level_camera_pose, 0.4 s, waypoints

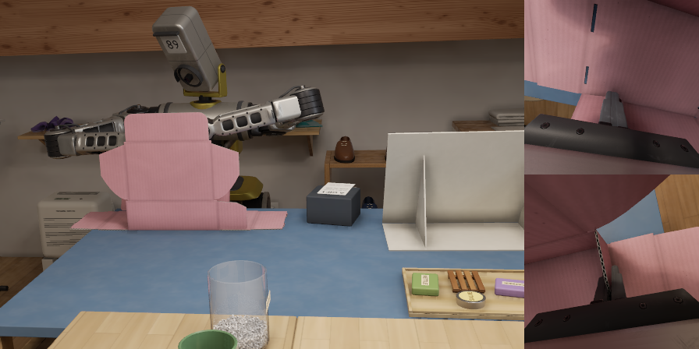R -365 519 1652, -5 91 -41, -99 0 12, 2. L -170 506 1719, 0 100 0, -99 0 11, 0. Base. Camera 537, -1 24 97, 100 4 0
R409630663495591459401500512002 L457627680500600500401500511000 B500500500

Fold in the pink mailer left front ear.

R409633663496592462401500511000 L464627670500600500401500512000
